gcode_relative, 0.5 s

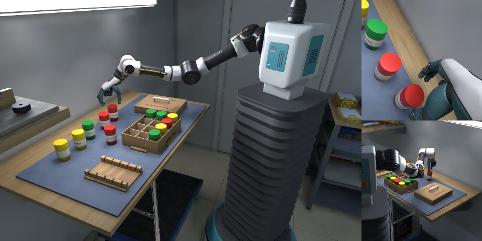R 580 -579 112, 0 0 -100, 91 -41 0, 65, tips 15 7 124, 24 86 126, 6 87 126, -10 40 66, -22 40 59. Base. Camera 962 550 603, -53 -71 -46, -81 59 1

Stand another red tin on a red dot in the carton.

G91 G1 X-0.4 Y-0.9 Z-27.0 A0.1 B0.1 C0.0 S49.4
M100 (thumb) 0.0 8.0 0.0
M100 (index) 0.0 -7.4 0.3
M100 (middle) 0.0 -10.1 0.0
